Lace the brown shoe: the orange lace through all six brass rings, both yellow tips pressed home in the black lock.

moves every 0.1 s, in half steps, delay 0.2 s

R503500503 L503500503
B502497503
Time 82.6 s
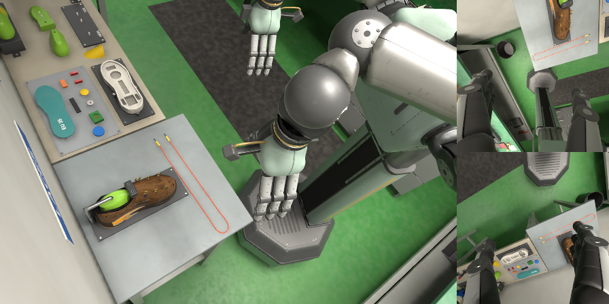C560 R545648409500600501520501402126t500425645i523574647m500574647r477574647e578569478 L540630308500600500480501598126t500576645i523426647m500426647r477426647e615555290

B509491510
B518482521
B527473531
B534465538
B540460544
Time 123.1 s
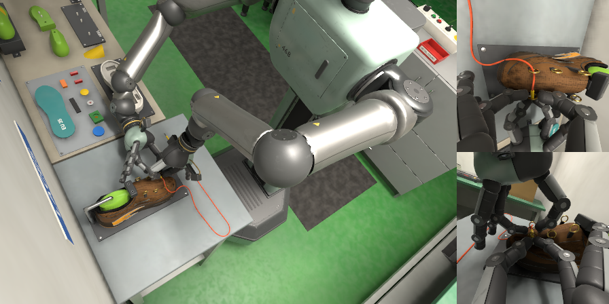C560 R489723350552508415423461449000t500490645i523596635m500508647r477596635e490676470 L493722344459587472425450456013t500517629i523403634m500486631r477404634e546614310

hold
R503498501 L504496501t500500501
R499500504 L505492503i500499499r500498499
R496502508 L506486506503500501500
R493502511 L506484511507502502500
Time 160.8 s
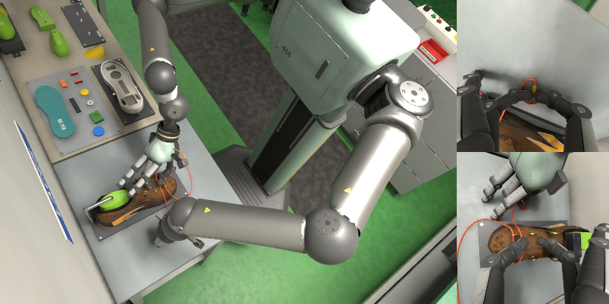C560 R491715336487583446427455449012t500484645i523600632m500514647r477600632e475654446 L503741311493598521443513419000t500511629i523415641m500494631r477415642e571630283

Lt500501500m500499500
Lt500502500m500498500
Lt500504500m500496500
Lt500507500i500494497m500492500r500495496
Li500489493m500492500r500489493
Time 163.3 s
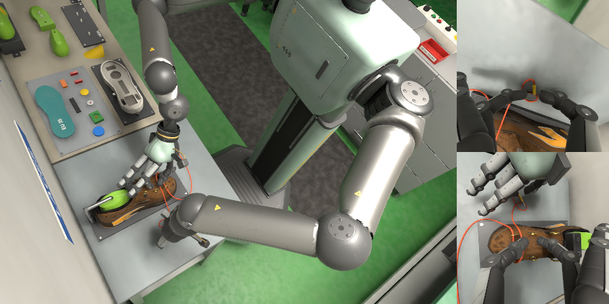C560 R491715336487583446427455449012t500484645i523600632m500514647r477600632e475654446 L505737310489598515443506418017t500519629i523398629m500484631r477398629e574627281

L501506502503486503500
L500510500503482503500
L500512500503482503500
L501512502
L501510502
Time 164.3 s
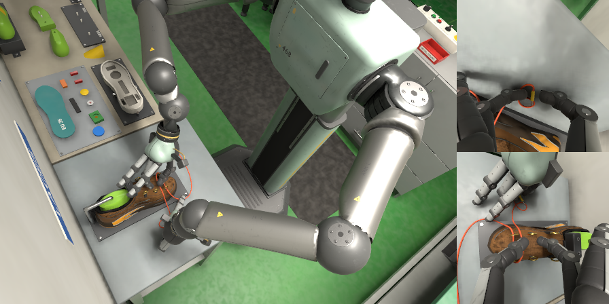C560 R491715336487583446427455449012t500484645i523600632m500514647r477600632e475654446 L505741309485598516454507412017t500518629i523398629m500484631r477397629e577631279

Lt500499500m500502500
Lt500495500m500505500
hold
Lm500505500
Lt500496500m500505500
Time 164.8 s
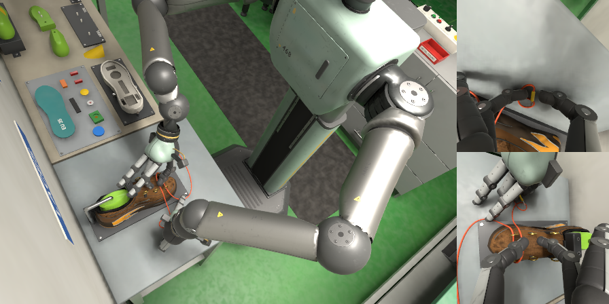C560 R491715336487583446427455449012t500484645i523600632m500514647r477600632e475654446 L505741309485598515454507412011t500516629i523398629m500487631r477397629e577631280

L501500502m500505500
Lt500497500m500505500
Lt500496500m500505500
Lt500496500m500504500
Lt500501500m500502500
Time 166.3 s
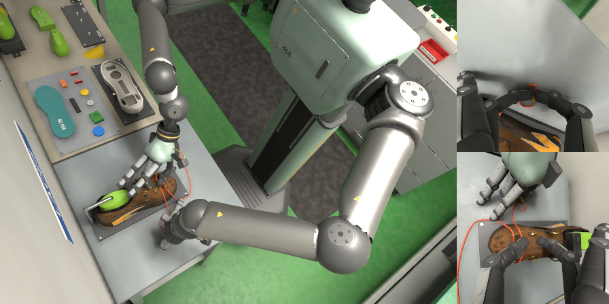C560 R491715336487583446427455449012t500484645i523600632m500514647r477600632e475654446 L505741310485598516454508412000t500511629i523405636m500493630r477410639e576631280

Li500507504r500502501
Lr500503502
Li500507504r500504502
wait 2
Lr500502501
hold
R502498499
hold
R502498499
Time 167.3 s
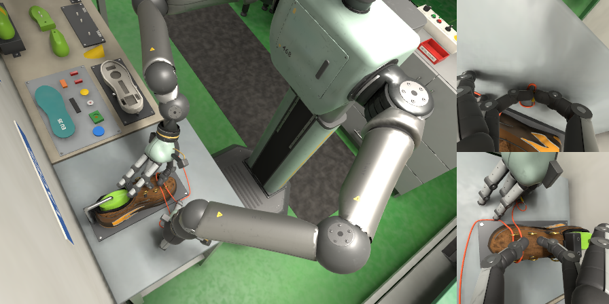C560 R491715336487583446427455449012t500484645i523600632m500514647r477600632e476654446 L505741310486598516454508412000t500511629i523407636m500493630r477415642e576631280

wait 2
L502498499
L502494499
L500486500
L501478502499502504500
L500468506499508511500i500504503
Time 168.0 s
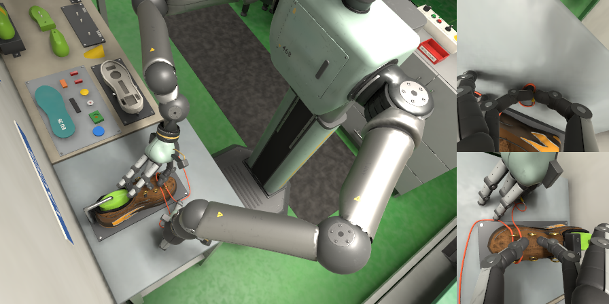C560 R491715336487583446427455449012t500484645i523600632m500514647r477600632e476654446 L505740310485598516454508412000t500511629i523409638m500493630r477415642e577630279

L499460509498518520500
L496448514498530532500e544474475
Re501504497 L493446517498538539500e556478473
L487456525499542540500
L479470532499542540500
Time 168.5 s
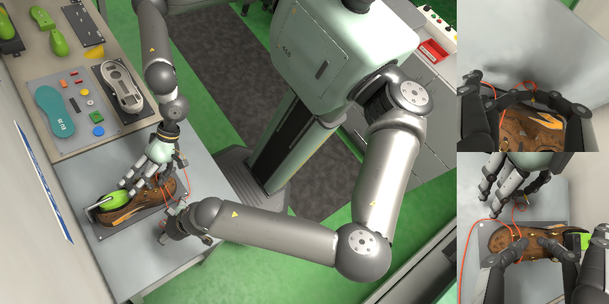C560 R491715336487583446427455448012t500484645i523600632m500514647r477600632e475654446 L503730312470594519439497421000t500511629i523414641m500493630r477415642e588625274

L477484539501538540500
R501500504497500499500 L474492542500536538500
R501496508491494492500 L478498535500526525500
R498492513485490488500 L482498527501514515500
R496492512487492492500 L486496522
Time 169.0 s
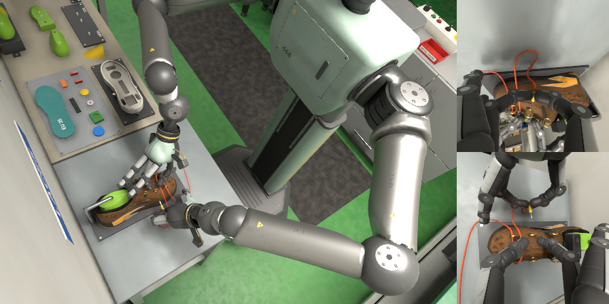C560 R491715336488583445427455449012t500484645i523600632m500514647r477600632e476655449 L497724321449579533420471447000t500511629i523415641m500493630r477415642e594629271

L494498513
L497500505
hold
L503498501
hold
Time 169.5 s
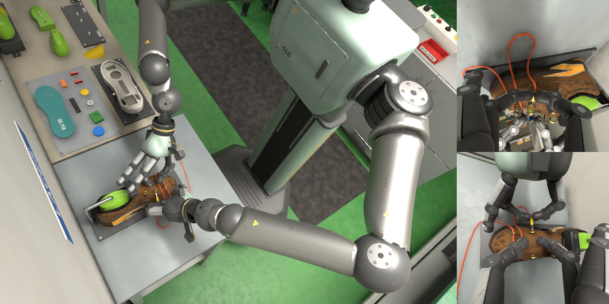C560 R491713337495579439427455448012t500484645i523600632m500514647r477600632e476656455 L494724325447577536420468450000t500511629i523415641m500493630r477415642e593630272

hold
hold
hold
hold
hold
L501496504501500502500
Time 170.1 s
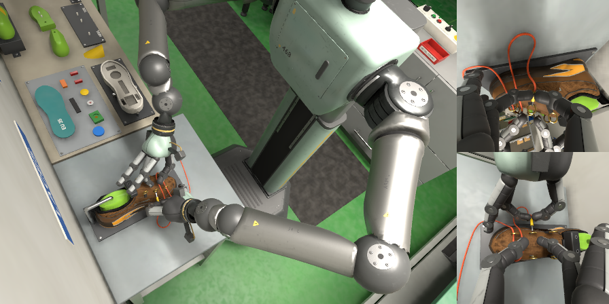C560 R491714337495579439427455448012t500484645i523600631m500514647r477600632e476656455 L494724325447577536420468450000t500511629i523415641m500493630r477415642e593630272

L503494508503500501500
L501492510504502501500
L498492511505502503500
L496492514503502503500
L496492514503502503500
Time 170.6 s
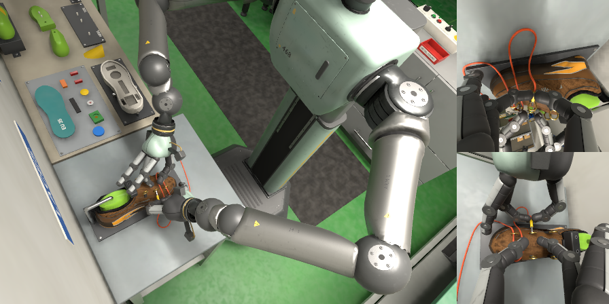C560 R491714337495579439427455448012t500484645i523600632m500514647r477600632e476656454 L494723326446575538420468449000t500511629i523415641m500493630r477415642e593631272

R502500499503502503500 L494492515506504506500
R503502497508504506500e496488470 L496494512510508509500
R506502494513506508500 L496496508513510513500
R506502494514508510500 L497498505516512516500
R504504494511508509500 L499498504515510514500
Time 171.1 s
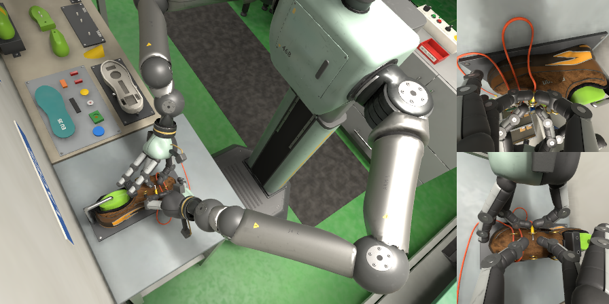C560 R491714337491582443427456448012t500484645i523600631m500514647r477600632e475654449 L492721330444568546419467451000t500511629i523415641m500493630r477415642e595633272

R503502495510506505500 L502496506512508511500
R502498499506502504500 L500496506506504506500
L499498504
hold
hold
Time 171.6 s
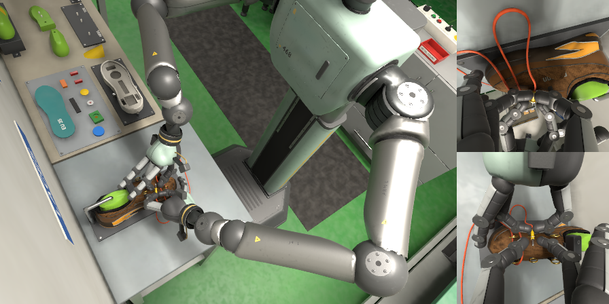C560 R491715335484585450427455448012t500484645i523600632m500514647r477600632e476653441 L492721331442559556419464453000t500511629i523415641m500493630r477415642e597637272

hold
Rt500501500i500503498m500498500r500503498
R501500502t500505500m500495500
R499500503
Rm500495500
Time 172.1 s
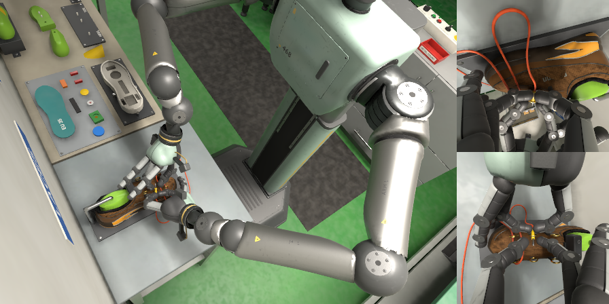C560 R491715335484585450427455448010t500485645i523601630m500513647r477601630e476653441 L492721331442559555419464453000t500511629i523415641m500493630r477415642e597637272

Rt500505500m500495500
Rt500504500m500495500
Rt500505500m500499500
Rt500502499i500499501m500495498r500499501
Ri500496504m500495497r500496504
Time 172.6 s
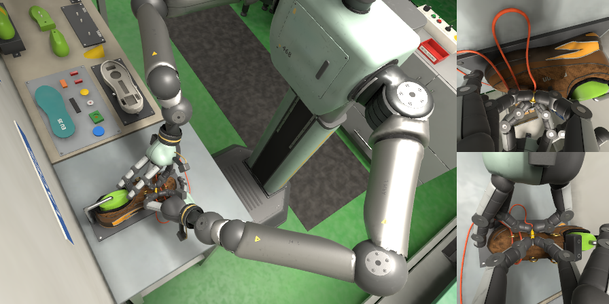C560 R491715336484585450427455448001t500490645i523602629m500508648r477602629e476653441 L492721331442559555419464453000t500511629i523415641m500493630r477415642e597637272

Ri500494505m500494497r500494505
Rm500495498
Ri500497502r500497502
Ri500497502r500497502
Ri500497502m500496498r500497502
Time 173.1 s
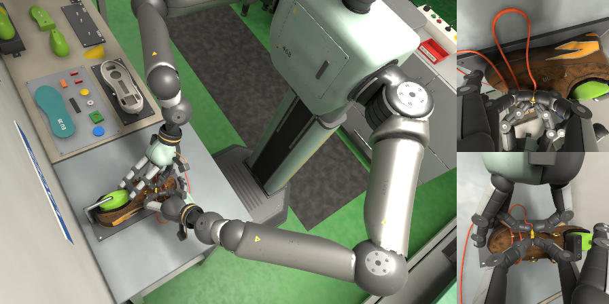C560 R491715336484585450427455448000t500490645i523595635m500508647r477595635e476653441 L492721331442559555419464453000t500511629i523415641m500493630r477415642e597637272

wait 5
Lt500499499m500503499
Lt500501500m500501500
Lm500499500
Lt500501500
Lt500502500m500498500
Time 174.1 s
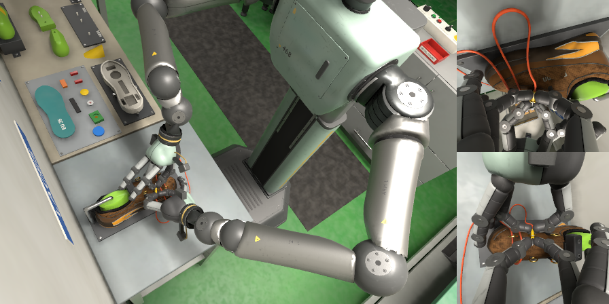C560 R491715336484585450427455448000t500490645i523594636m500508646r477594636e476653441 L492721331442559555419464453001t500512629i523415641m500493631r477415642e597637272

Lm500498500
Lt500505500i500499499m500494500r500499499
Li500491494m500494500r500491494
Lt500503500i500488492r500488492
Li500487491m500497500r500489493
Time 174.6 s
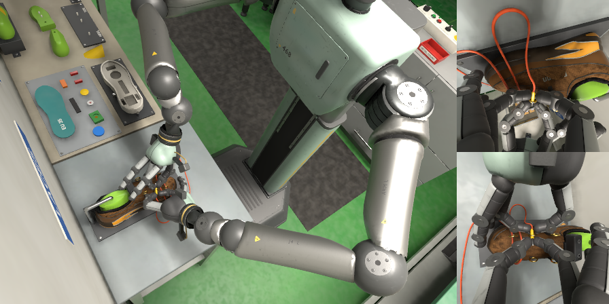C560 R491715336484585450427455448000t500490645i523594636m500508646r477594636e476653441 L492721331442559555419464453009t500515629i523413640m500488630r477414641e597637272

Li500491493r500492494
Li500494495r500493495
Li500496497r500494495
hold
R501496504 Li500499499
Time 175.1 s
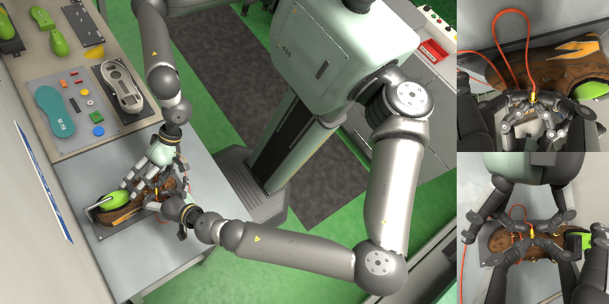C560 R491715336484585450427455448000t500490645i523594636m500508646r477594636e476653441 L492721331442559555419464453013t500517629i523399630m500486631r477399631e597637272

R500494506
R499490511 L504496499
R501488515 L506494498i500497497
R501484516 L508488497498500501500i500496496
R498484518497500499500 L510482499494498500500i500496496e505484496
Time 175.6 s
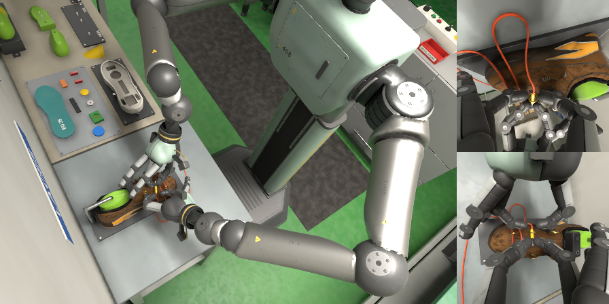C560 R491714337484585450427455448000t500490645i523594636m500508646r477594636e475652443 L492721330442559555419464453013t500517629i523401632m500486631r477398629e597637271

R495486516488496496500 L506476506483490499500e497472497
R493490517475492489500 L499470522470482498500
R491492522466488486500 L493464534460478494500
R486490522461486486500 L490462539458476495500
R486492520459486486500i500499501m500497499r500499501 L489468535463478496500
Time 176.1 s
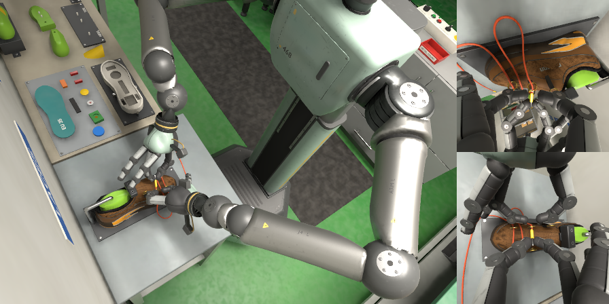C560 R489711341493577437427452451000t500490645i523594636m500508646r477594636e476655460 L492714333438570535424456452013t500517629i523401632m500486631r477398629e595629271

R487492517457486485500 L487480525472484497500
R488492515462488487500e527514567 L487494517483490499500
R491494511470492491500e519508544 L489504510
R497496505481494494500 L493506504
hold
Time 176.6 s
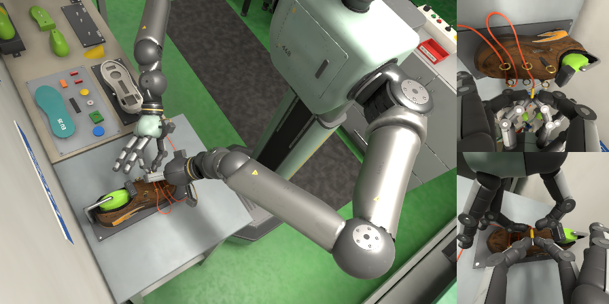C560 R486708345509551415426446460000t500490645i523593637m500508647r477593637e483659482 L489711339436576511429447454013t500517629i523401632m500486631r477398629e581624277

R502498499497500499500
hold
hold
hold
hold
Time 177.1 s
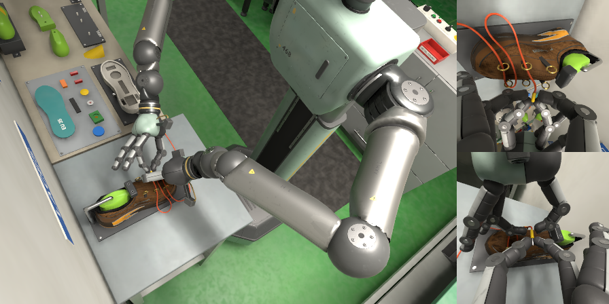C560 R486708345511548413425446461000t500490645i523593637m500508647r477593637e483660483 L488711339436576511429447454013t500517629i523401632m500486631r477398629e580624277

hold
R504500499 L503498497
hold
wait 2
L499498503496504499500t500496500i500496497m500503500
L497498503496506499500t500495500m500505500
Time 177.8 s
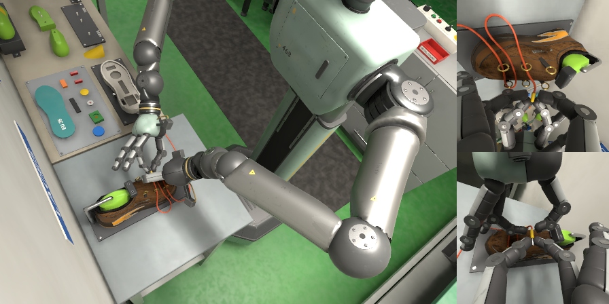C560 R486708345511548413425446461000t500490645i523593637m500508647r477593637e483660483 L488711338436576511429447454013t500517629i523401632m500486631r477398629e580624277

L498498501t500495500
L500498500498502501500t500496500m500505500
Lt500496500m500505500
L502498499t500496500m500505500
Lt500501499m500501499
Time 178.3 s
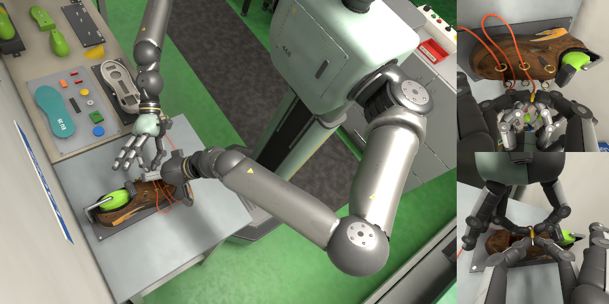C560 R486708345511548413425446461000t500490645i523593637m500508647r477593637e483660483 L488711339436576511427446457003t500512629i523398629m500491631r477398629e579624278

Lt500499498i500503502m500504497r500502502
Li500506505m500505496r500505504
Lt500497498i500506505r500506505
Li500506505r500506505
Lt500498499i500506505r500506505
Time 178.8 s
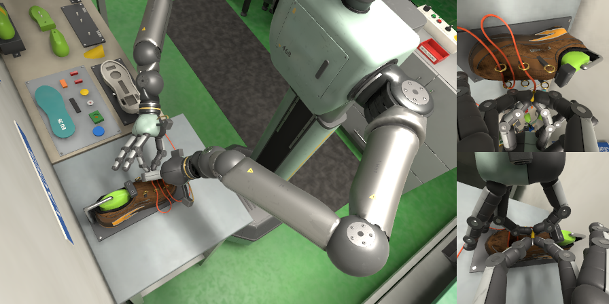C560 R486708345511548413425446461001t500490645i523593637m500508647r477593637e483660483 L488711339436576511427446458001t500511628i523401632m500492630r477400631e579624278

Li500507505r500507505
Li500506504r500507504
Rm500497499 Lr500507504
Rt500501500m500499500 Li500503502r500506504
Rt500499500m500501500 Li500504502
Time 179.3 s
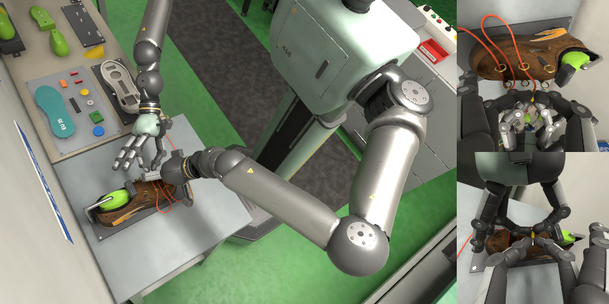C560 R486708345511548413425446461001t500490645i523593637m500508647r477593637e483660483 L488711338436576511427446457000t500511628i523410639m500492630r477410639e579624278

hold
Rt500498500m500501500
Rt500498500m500501500 Li500502501r500501500
Rt500496500m500503500
Rt500496500i500503498m500506499r500503498
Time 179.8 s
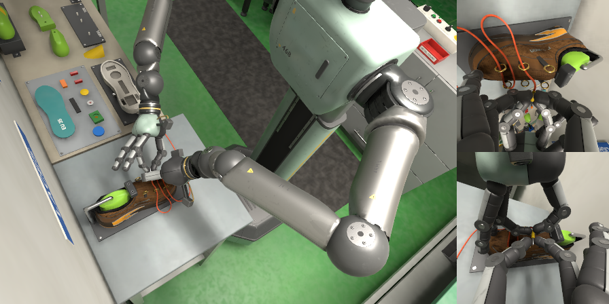C560 R486708345511548413425446461003t500489645i523593637m500510647r477593637e483660483 L488711338436576511427446457000t500511628i523414641m500493630r477415642e579624278

Ri500506495m500505499r500506495
Ri500507494m500503500r500507494
Ri500506495r500506495
Rt500499500i500505496r500505496
hold
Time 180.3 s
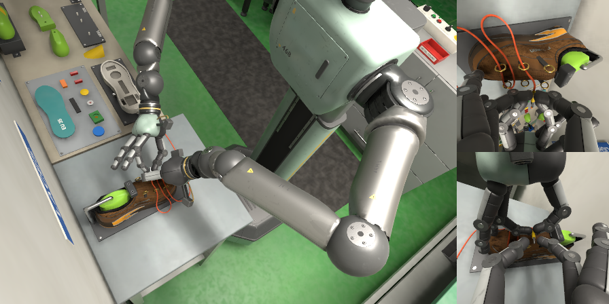C560 R486708345511548413425446461013t500485645i523598632m500515646r477598632e483660483 L487711338436576511427446457000t500511628i523415642m500493630r477416642e579624278

R501496504 L504498499
R499496509 L505500496499498498500
R494496513496496499500 L504498492494494494500
R489500512489490498500 L501496491486488490500
R482506508477482495500 L500492494480482484500
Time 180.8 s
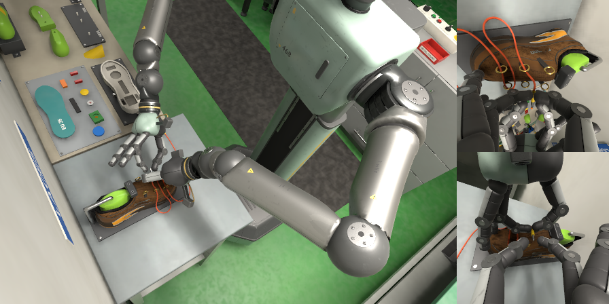C560 R485708346512547412426446461013t500484645i523602629m500515647r477602629e484659484 L488711337438578509427447457000t500511628i523415642m500493630r477415642e578623278

R475512502468476494500 L498490494474476479500e408458567
R474514498466474493500 L496490495471472476500
R473514496463472491500 L496488493468470475500
R475514496463470491500 L498488494469470477500e407458613
R479514494463470491500 L500490494469472477500e417450625
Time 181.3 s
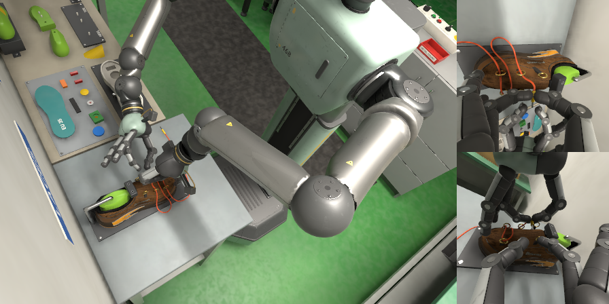C560 R479711347534520408430439461013t500484645i523602629m500515647r477602629e485665480 L487709334455586477427450453000t500511628i523415642m500493630r477415642e557614296

R480512492466472493500 L497490492471474478500e431464622
R484510491470476493500 L497496491475476481500e448482608
R493508485480484496500 L495504491484484489500e467496577
R502506480491492497500 L495510491492492494500e482506542
R507504483 L497510492e492506520
